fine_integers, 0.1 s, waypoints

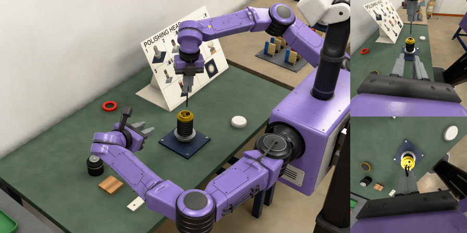R 489 62 245, 1 1 -100, -69 -72 -1, 3. L 470 303 229, 11 -92 -38, -99 -6 -16, 25. Base. Camera -302 1155 1215, 47 -61 -63, -79 -62 1
48853,6185,24489,-29004,11660,9,329,47040,30331,22881,14952,-15743,11713,2520,0,0,0

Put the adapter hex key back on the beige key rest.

47986,8886,26195,-26024,3427,141,29,47046,30326,22879,15037,-15675,11626,2520,19,-1,1
